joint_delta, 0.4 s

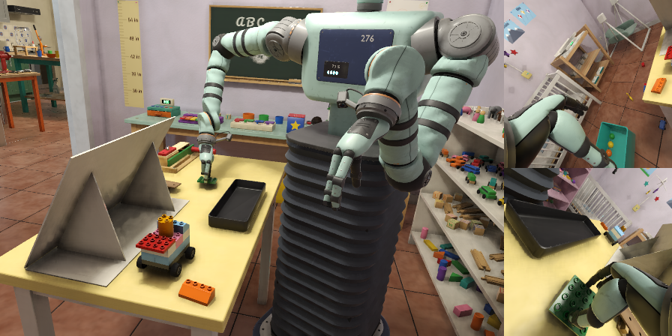R joints -34 85 -30 109 22 9 21, 166 -429 31, 0 0 -100, 82 57 0, 30, tips 13 10 105, 13 68 106, 5 38 53. L joints 28 -5 2 121 42 -135 52, 471 172 261, 0 0 -100, -100 0 0, 81, tips 13 10 103, 18 -89 104, 3 -90 105. Torso joints 293. Base. Camera 938 341 457, -75 -57 -33, -61 79 5

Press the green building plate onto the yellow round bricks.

R490504510506503499499485t501511499i501489499m500500500 B500500500
